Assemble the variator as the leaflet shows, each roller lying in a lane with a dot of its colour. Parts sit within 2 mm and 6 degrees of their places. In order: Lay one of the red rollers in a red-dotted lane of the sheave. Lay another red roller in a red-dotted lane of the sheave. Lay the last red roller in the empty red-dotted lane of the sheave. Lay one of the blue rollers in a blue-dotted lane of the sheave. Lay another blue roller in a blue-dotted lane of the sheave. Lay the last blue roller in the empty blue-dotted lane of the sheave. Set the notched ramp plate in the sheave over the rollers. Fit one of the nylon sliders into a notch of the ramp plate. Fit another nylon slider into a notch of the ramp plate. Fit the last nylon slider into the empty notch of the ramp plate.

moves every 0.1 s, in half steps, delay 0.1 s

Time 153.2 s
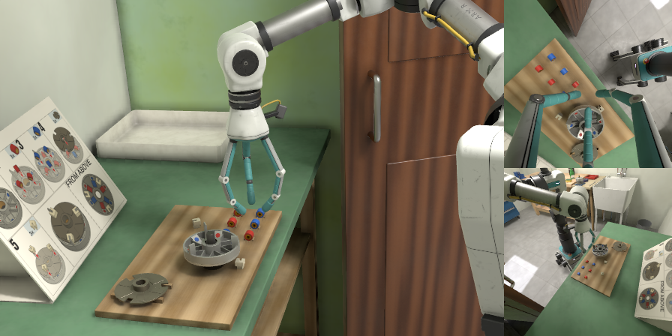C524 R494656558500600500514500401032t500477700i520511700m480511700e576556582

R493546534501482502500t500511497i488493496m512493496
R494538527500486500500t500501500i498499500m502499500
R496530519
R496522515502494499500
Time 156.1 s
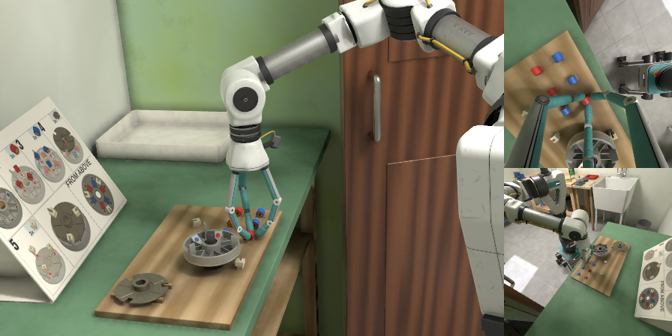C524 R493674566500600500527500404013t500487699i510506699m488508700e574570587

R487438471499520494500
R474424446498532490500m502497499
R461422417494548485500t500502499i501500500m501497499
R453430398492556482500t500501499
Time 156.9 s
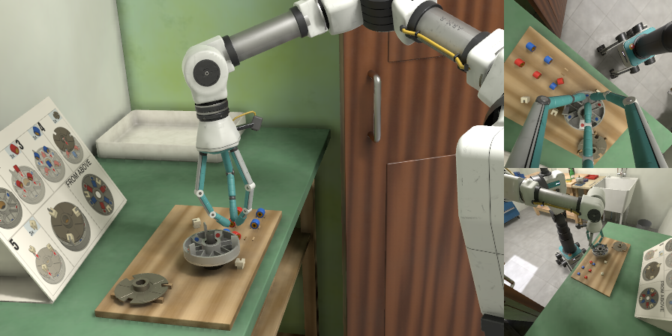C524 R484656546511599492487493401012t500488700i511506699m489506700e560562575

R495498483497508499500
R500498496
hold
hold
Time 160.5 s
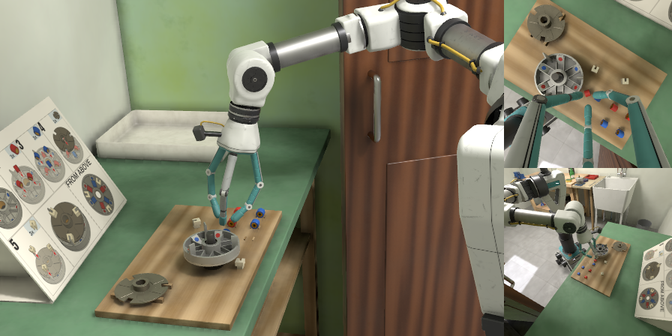C524 R480663563477597492513511598023t500482700i516509700m485509700e582579592

R500524504496436502500
R500516500498460501500
R499510498
hold
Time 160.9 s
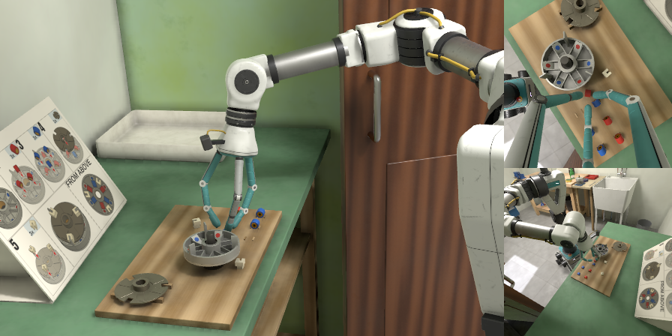C524 R480668564481596481474514596023t500482700i516509700m485509700e582586593

hold
hold
R500516496
R499532494
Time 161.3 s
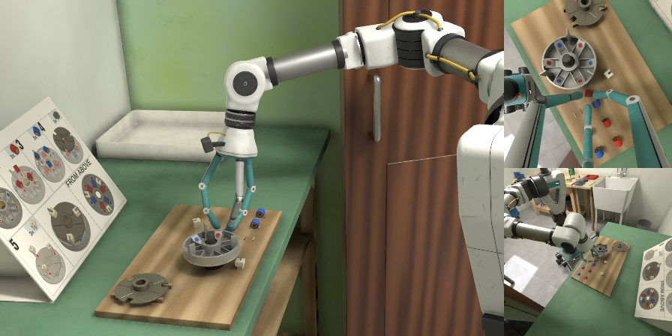C524 R480669564481596480471514595023t500482700i516509700m485509700e581587593

R500536496
R500524496t500504500i497499500m503498500
Rt500503499i497498499m503498499
Rt500504499i496498499m505497499
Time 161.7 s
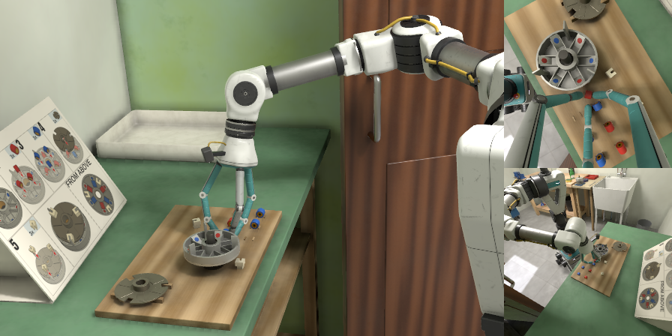C524 R480674564481596480471514595022t500483700i515509700m485509700e581590593

R501498497t500501500i500499500m501499500
R499496498t500503499i497498499m503498499
R499480498501494497500e489488496
R498462496504488494500
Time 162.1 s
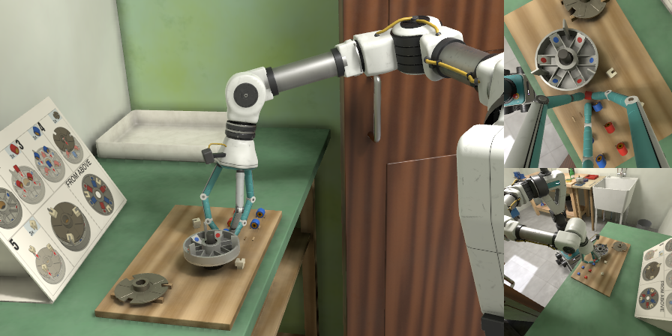C524 R480674564481596481471514595015t500486699i513508699m489506699e581590593

R493442490513470485500
R491432484521454478500t500501500
R484430474530438474500
R482434464535430471500
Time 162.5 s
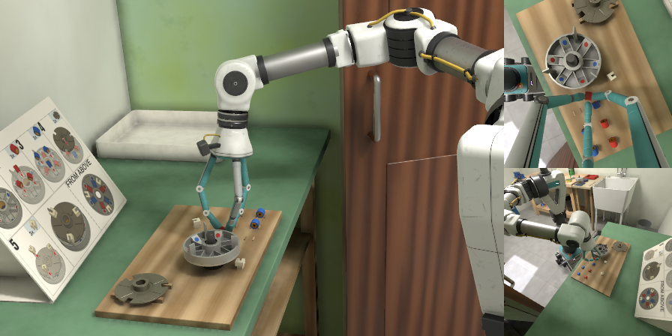C524 R480667563490598484459511591013t500487699i512508699m491505698e575584590

R481442452539430474500
R477452444539434478500
R480470445533448485500
R483486453525462491500
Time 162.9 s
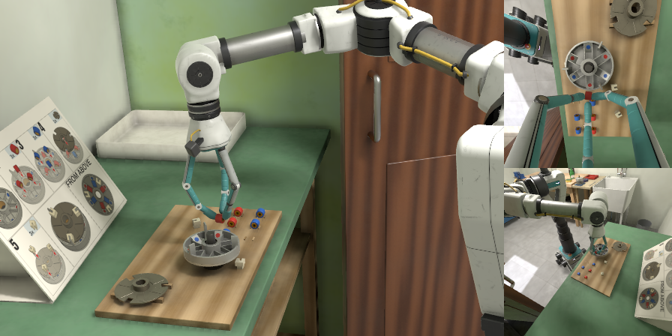C524 R478658558507600504428503570013t500486699i512508699m491505698e558575579

R491498469515478495500
R495502483
hold
R501500497
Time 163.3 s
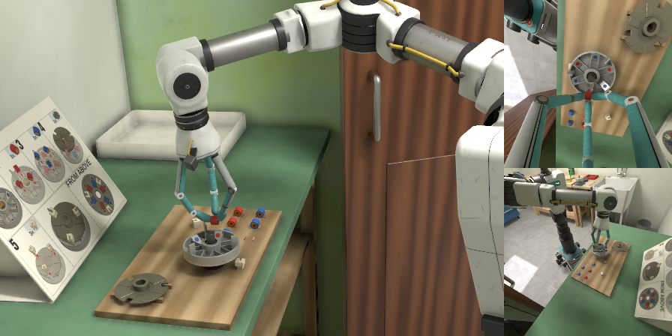C524 R476656553510598516417499556013t500486699i512508699m491505698e552571572

Rt500502500i499497500
hold
hold
Ri497497499m501499500
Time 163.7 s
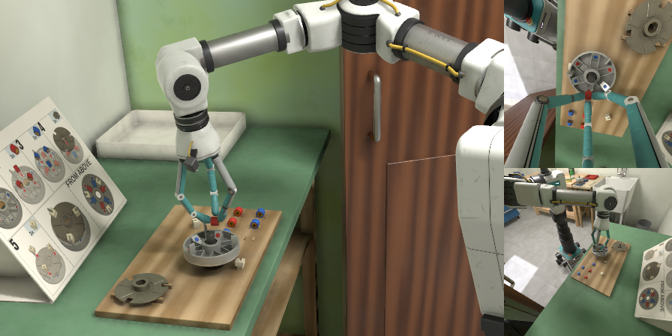C524 R476657553510598516417499556013t500486699i513507699m491505698e552571572

R500506496500504504500e501500502
R503524497500514511500
R505538496501518513500
R505542498
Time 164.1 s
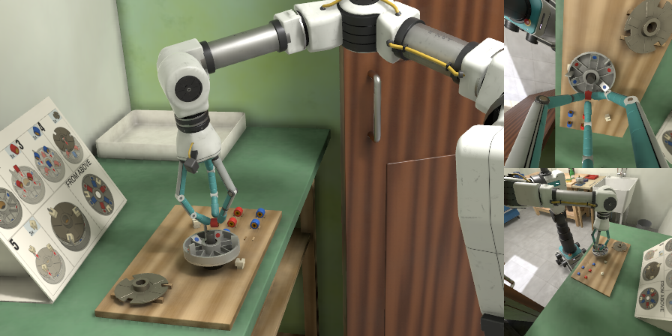C524 R476658553508598516419497558012t500486699i513507699m492505698e552571573

R503532497
R501520497501502502500
Ri498499499
R501502497t500499500i500500501
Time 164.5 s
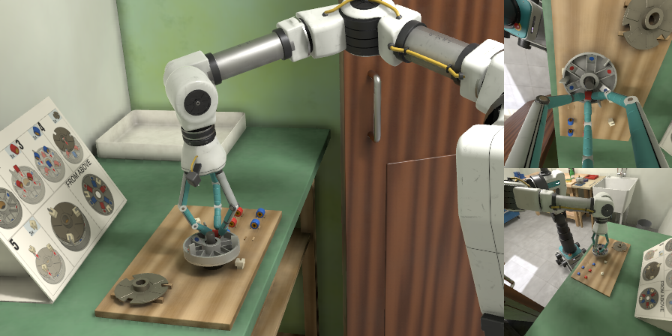C524 R476664553505599516422494563012t500486699i513507699m492504698e553574574

Ri501500500m499501500
Rt500498500i502500500m498501500
Rt500498500i502501499
Rm498501500
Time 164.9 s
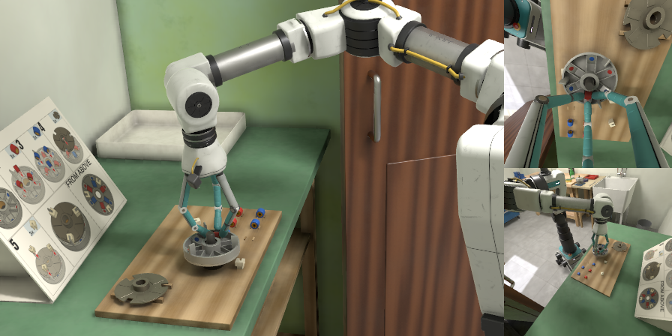C524 R476665553505599516422493563015t500485699i514508700m491505698e553574574

Ri500501500m497502501
Rm497502501
Rm497502501
hold
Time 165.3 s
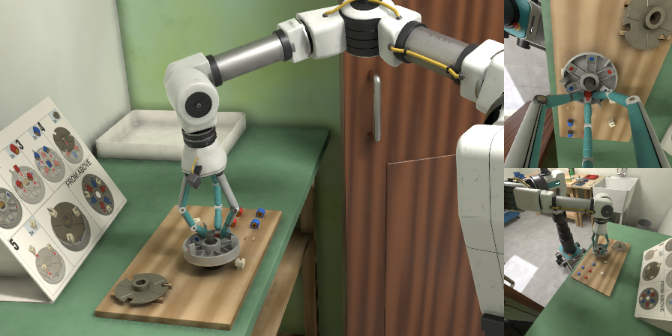C524 R476665553505599516422493563019t500483700i515509699m488507699e553574574

hold
hold
hold
R501474497500504500500
R501446502498508501500t500498500i502501500m498502500
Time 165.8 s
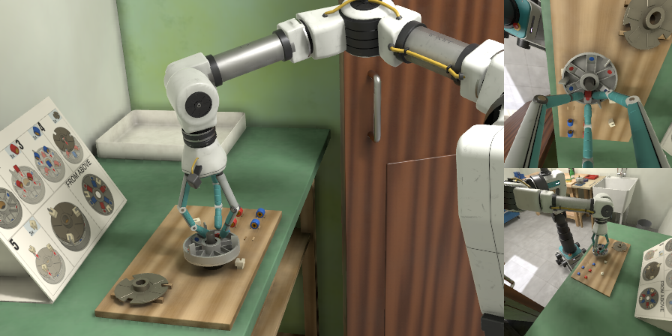C524 R476665553505599516422493563020t500483700i515509699m486508699e553574574

R503410521495524502500
R508400547491538504500t500498500m498501500
R514440586485556506500
R521502616484564509500
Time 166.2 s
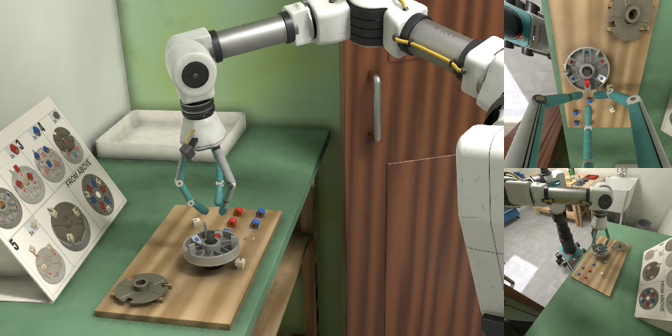C524 R476651557505599512432494573025t500481700i516510700m484510699e556570575

R523562626484566509500e556552552
R521592616487562510500e549562546
R517588587491546509500e537554534
R511570559494532507500
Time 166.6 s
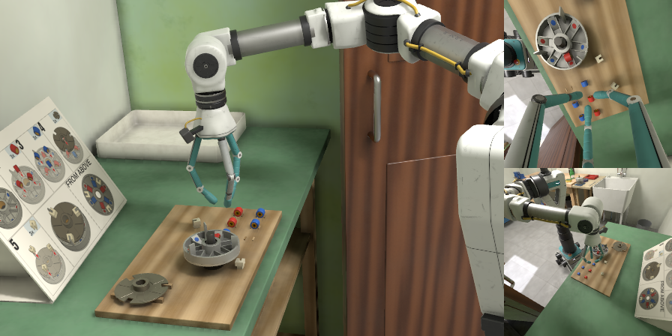C524 R480661576503600501463500593025t500481700i516510700m484509699e565575583

R507544530
R501520513
R500506500
hold
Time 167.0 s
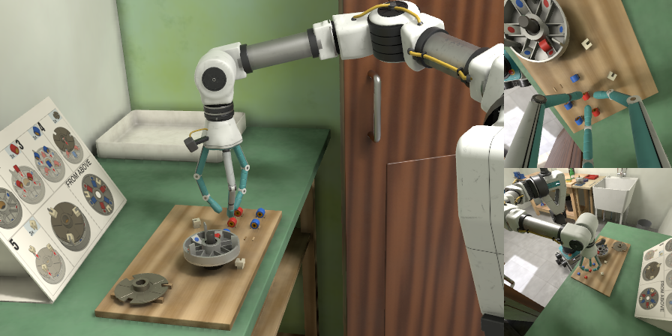C524 R480668582500600499473501596025t500481700i516510700m484509699e569581586

hold
R501516497
R501532497503500501500
R501536497
R501524497t500503500i498498500m502499500
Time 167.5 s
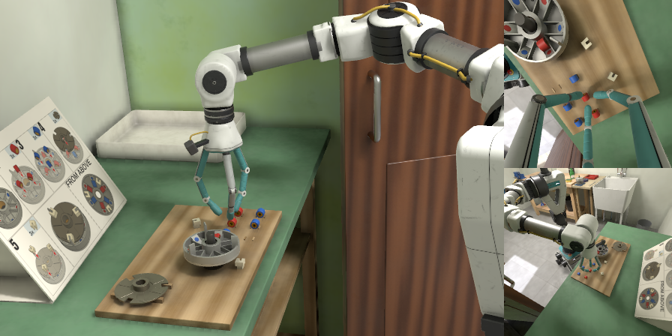C524 R480671582500600500473500596025t500481700i516510700m484509699e568582586

R500510496t500505500i496497500m504498500
Rt500505500i496497500m504498500
Rt500502499i497499499m503498499
R501498497t500503499i496498499m504498499
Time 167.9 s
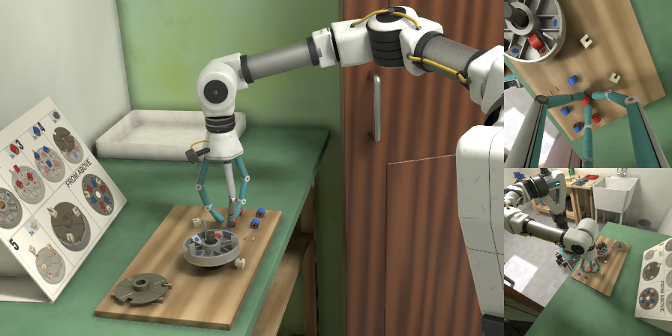C524 R480674582500600501473499596017t500486700i513507699m487508700e568583586

hold
R501494497
R499482492500498500500
R494464481501494502500m502497499
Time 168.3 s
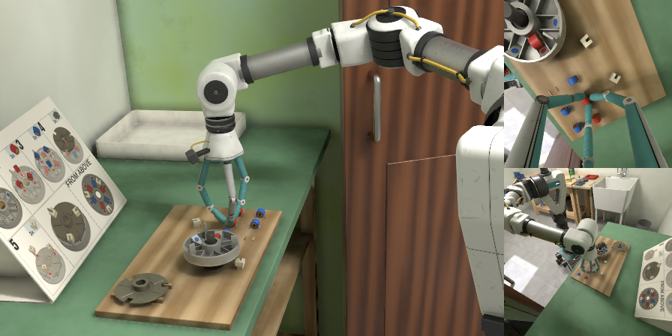C524 R480674582500600501473499596012t500487699i509505698m489508699e568583586

R486446454500486504500
R476432425501476508500
R468426403500466511500
R464426389502458514500
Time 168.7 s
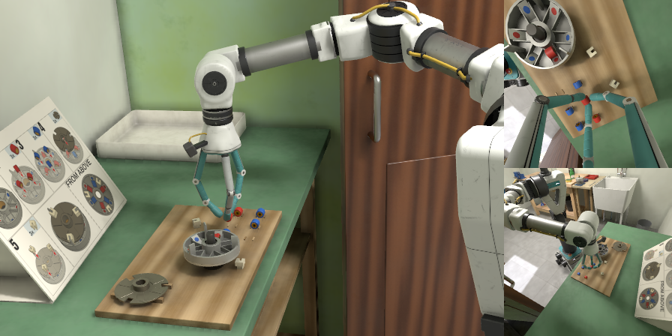C524 R478667577498600500467499594012t500487699i509505698m489508699e568580586

R461430382500454515500e480466480
R461438377500452515500
R459454378498454514500
R461476384497460512500
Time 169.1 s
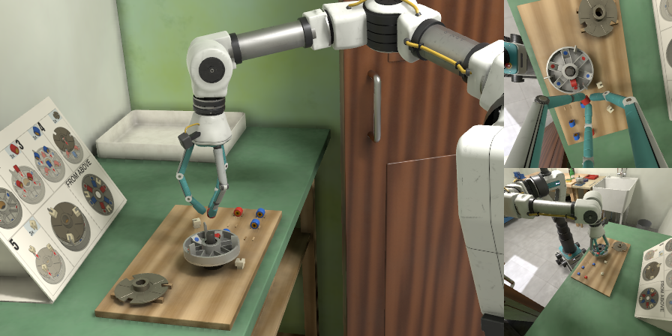C524 R471656558489599500445494583012t500487699i509505698m489508699e564574582

R470504413498472510500
R482524445499482507500
R493526475m501496499
R498518490499496503500
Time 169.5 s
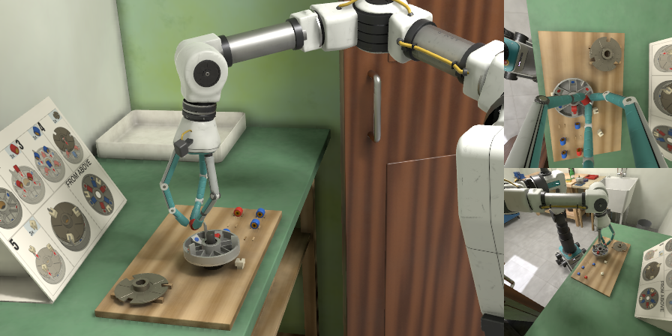C524 R465655542484599496430491571012t500487699i509505698m489508699e559574579

hold
hold
hold
R499516498497496499500
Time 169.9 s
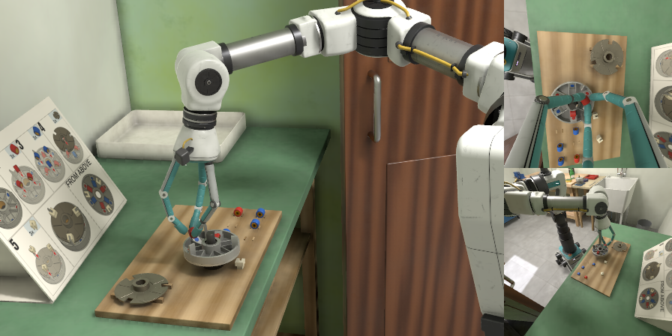C524 R465657541483598496429491570013t500487699i509505698m488507699e559576579

R499534498
R500542500497496499500
R500538500
R501524497
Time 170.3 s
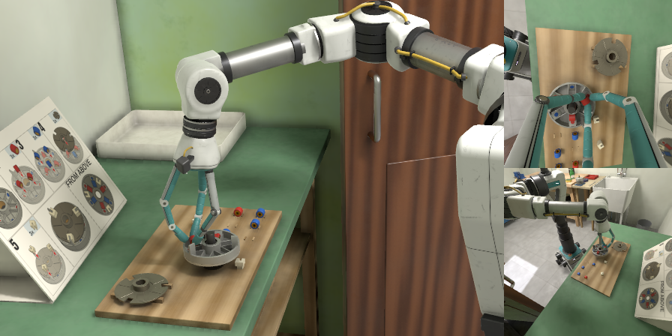C524 R465662541484598494428492569013t500487699i509505698m488507699e558579580

R501514497m502498499
R499506498500500500500t500501500m501499500
Rt500499500m499500500
Rt500498500i501501500m499500500
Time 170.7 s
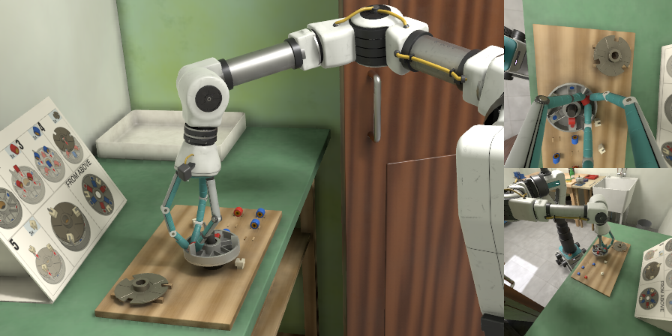C524 R465665541484598493428493569013t500486699i509505698m487507700e558581580

Rt500498500i502501500m498501500
hold
Rm499500500
Ri502501501
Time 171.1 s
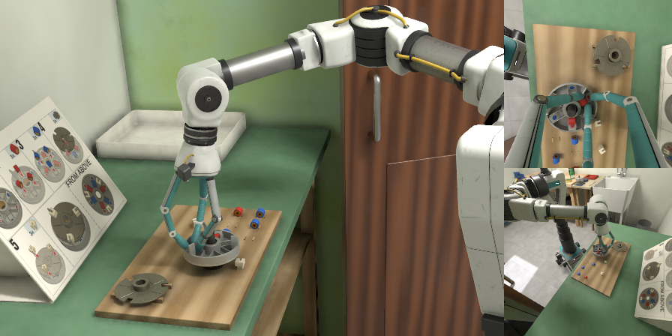C524 R465665541484598493428493569017t500484699i510506698m485508700e558581580

Rm501500500
Ri502501501
hold
Ri503502501
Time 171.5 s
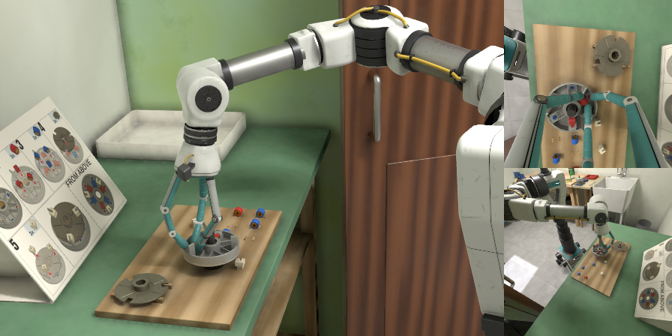C524 R465665541484598493428493569016t500484699i510506698m486508700e558581580

hold
hold
hold
hold
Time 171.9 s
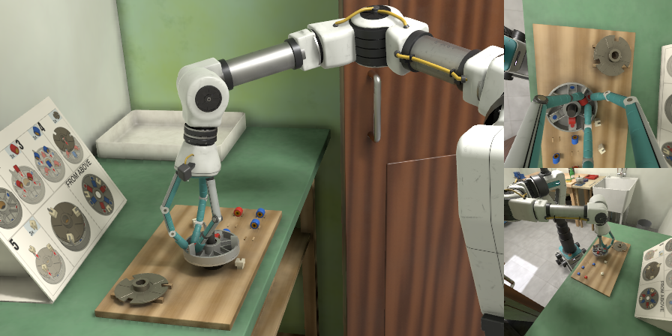C524 R465665541484598493428493569016t500484699i510506698m486508700e558581580

Ri504502501
hold
hold
hold
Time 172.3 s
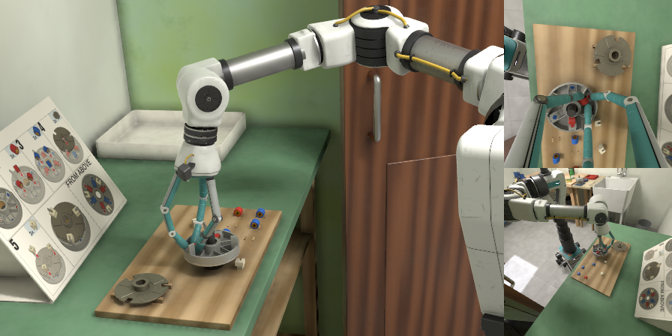C524 R465665541484598493428493569017t500484699i511506698m486508700e558581580

hold
hold
Ri504502501
R500496496
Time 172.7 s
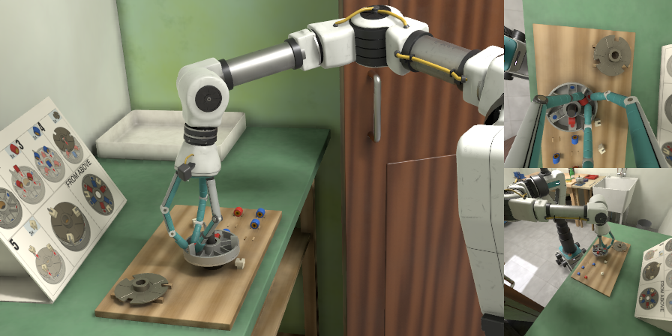C524 R465665541484598493428493569017t500484699i511506698m486508700e558581580

R501480497500504500500
R502458499502510499500i505502501m499500500
R511436526501532497500t500498500i504502500m498501500
R525424557501556493500t500497500i502501500e530450509
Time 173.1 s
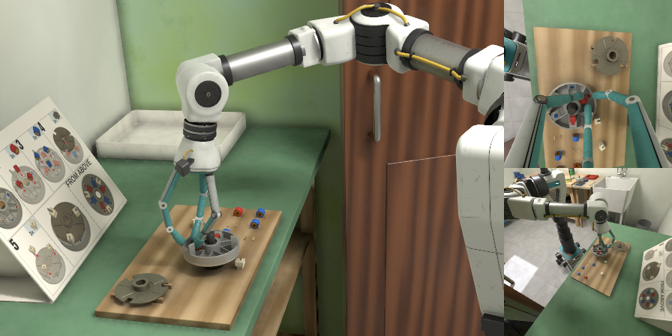C524 R465662542484598494430493571020t500484699i515508699m486508700e558580580

R539440588500582491500e540452515
R546468604500596489500
R547500610499604487500
R545518611497606488500
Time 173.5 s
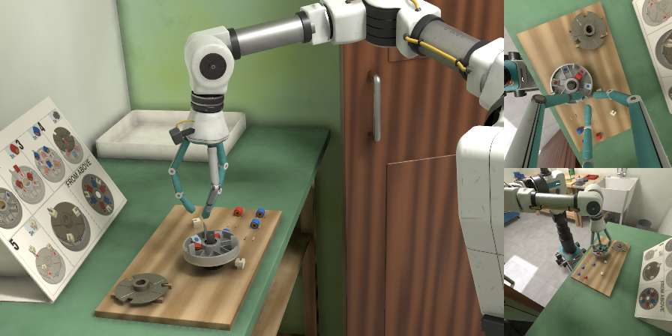C524 R471653556487599501468495595024t500481699i517509699m484509700e564572582

R543528608497606488500
R544536605495606489500
R546544609493602490500e526524519
R548552614492598492500e525530522
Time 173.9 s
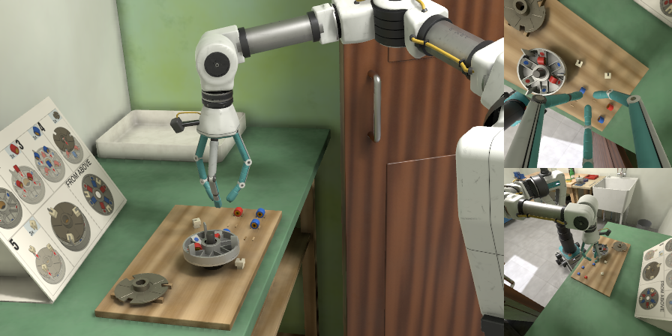C524 R479658575496600503527498596024t500481699i517509699m484509700e569573585

R544550603495582493500
R536544580496560495500
R521530552499534498500
R511516524500516500500
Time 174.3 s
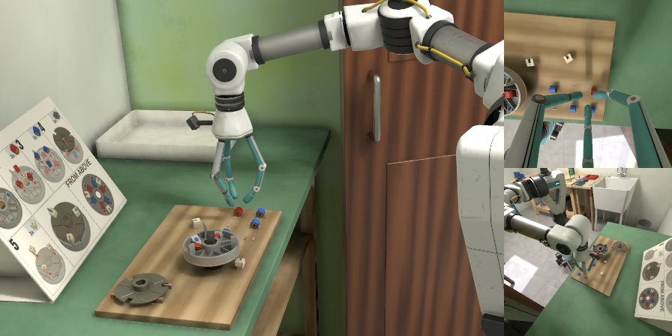C524 R486667591500600500567500575024t500481699i517509699m484509700e574577588

hold
hold
hold
hold
R501516497
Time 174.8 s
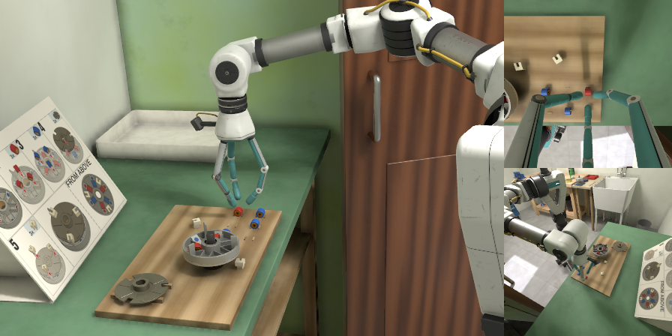C524 R487668593500600500570500572024t500481699i517509699m484509700e575579589

R501532497
R501536497
R501524497t500502500i498499500m503499500
Rt500505500i496498500m505498500
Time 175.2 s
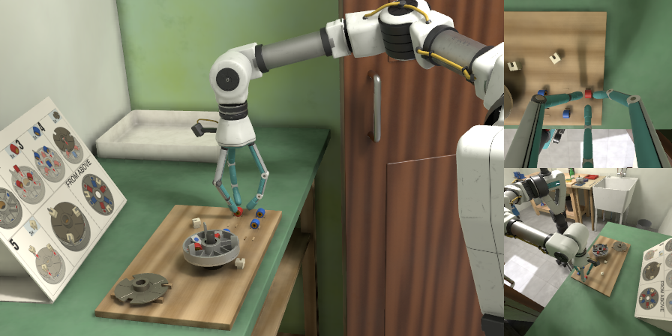C524 R487673593500600500570500572024t500481699i517509699m484509700e574581589

Rm504498500
Rt500503500i497498500
Rt500503499i497498499m504497499
hold
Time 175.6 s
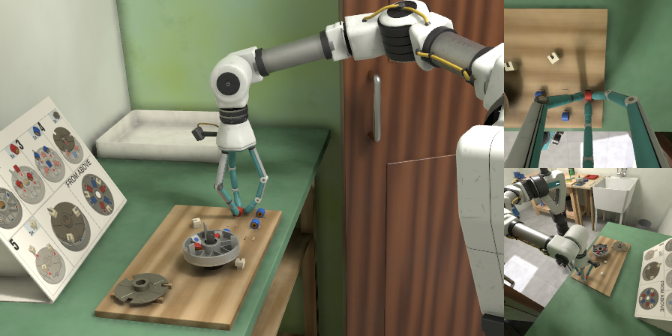C524 R487674593500600500570500572016t500486699i513507699m489507700e574582589

R500496496i497498499
R498482486500502500500
R497466469499506498500
R492452433498514496500
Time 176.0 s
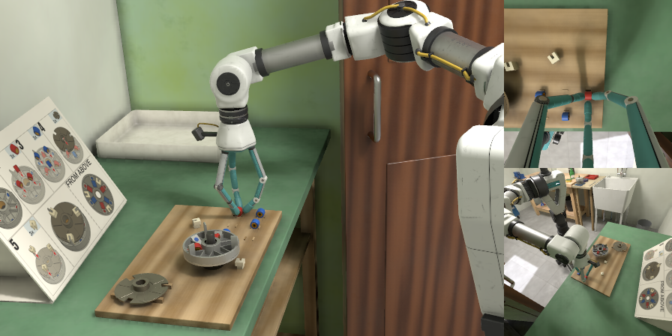C524 R487674593500600500570500572012t500487699i512508699m492505699e574581589

R488448398499524492500
R484446369497534488500
R479448354495542485500e441468461
R478450348494546485500e439468457
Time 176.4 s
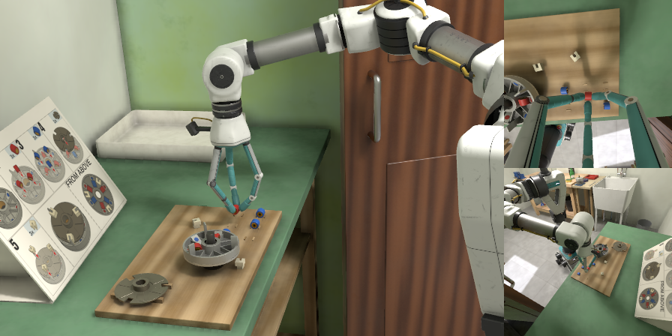C524 R485666580503600499577498563012t500487699i512508699m492504699e571577587

R480454347492548486500
R482460351492544488500
R484466360491540489500
R486480386494530492500
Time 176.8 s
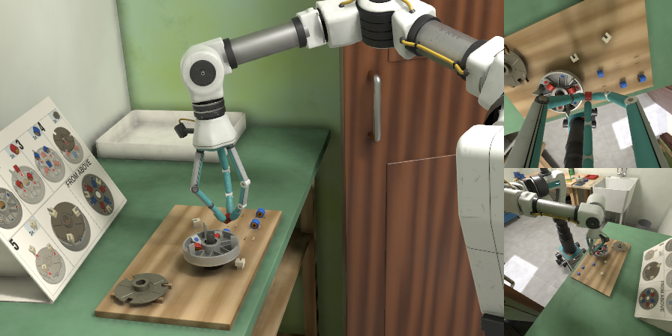C524 R482658554510599493591494541012t500487699i512508699m492504699e561571579

R490492415496520495500
R497502449497510497500
hold
R500502491
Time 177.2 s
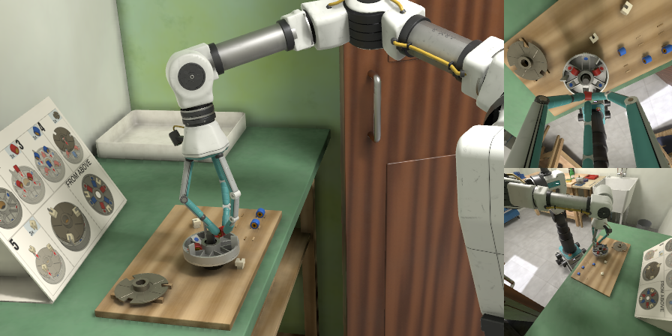C524 R480656538513599489596491528012t500487699i512508699m492504699e555570575

hold
hold
Ri498496500
hold
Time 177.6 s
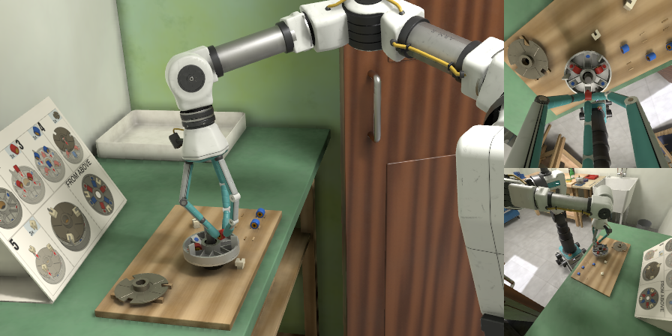C524 R480657537513598488596491528012t500487699i512508699m492504699e555571575

hold
R499516498500496500500
R498532496502494499500
R500542496502494499500
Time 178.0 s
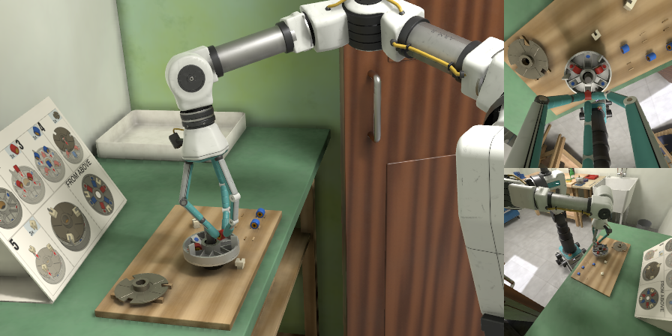C524 R480657537513598488596491528012t500486699i512507700m492504699e555571575

R500538496
R501526497
R501514497t500501500i498498499
Ri499499500
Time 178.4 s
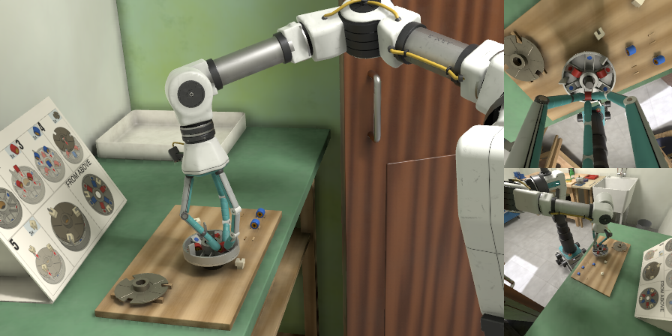C524 R480664537514598489595490531012t500487699i512507700m492504699e553575575

Rt500499500i501500500
R501498497t500499500i502501500m499501500
Rt500498500i502501500m498501500
Rt500498500m497501500
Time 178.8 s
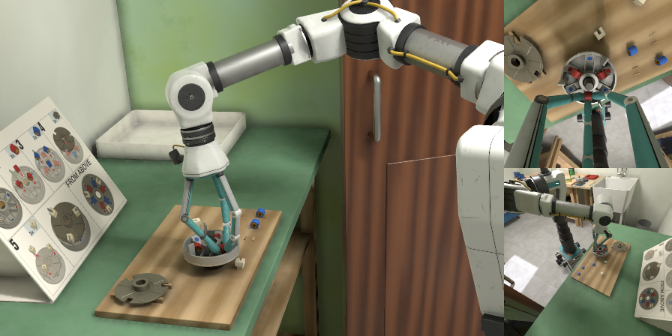C524 R480665537513598489595491530014t500485699i514508700m492505699e553575575

Rt500499500m496502500
Rm496503501
hold
hold
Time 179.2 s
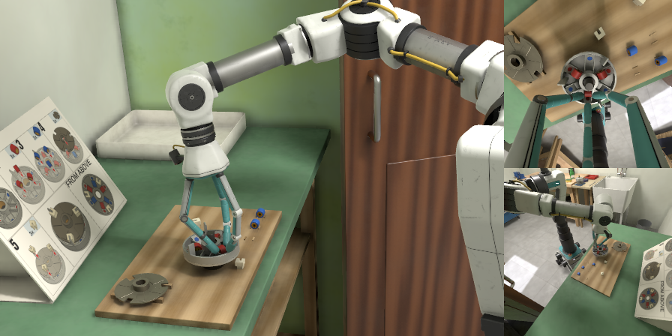C524 R480665537513598489595491530019t500484699i515508700m488507699e553575575

R501476497501502502500i500500499e504486500
R502454504501506502500t500497500i502501499m497501500e509472500
R500430529504520505500
R498428560508534508500t500498500m498501500
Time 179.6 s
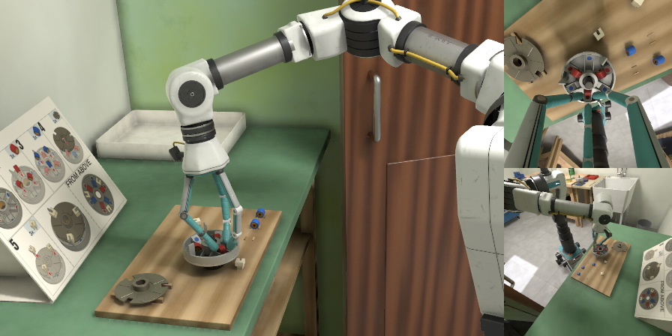C524 R480662537513599489595491529021t500483699i515508699m486508700e554573575

R494462595513550510500
R493506617516560512500
R493550621517562510500
R492568615515556509500
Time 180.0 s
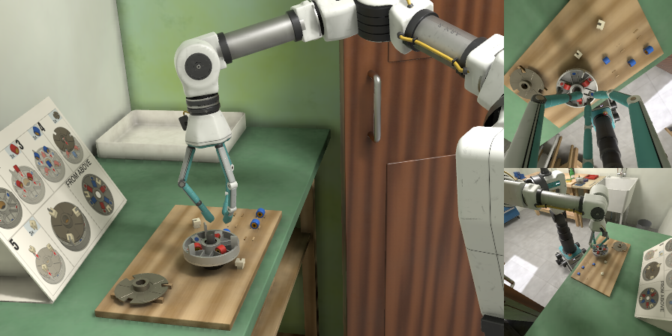C524 R479655551506600492600495505025t500481699i516509699m484509700e560568578

R494566590511542506500
R494554562509528505500
R498534534
R499516513
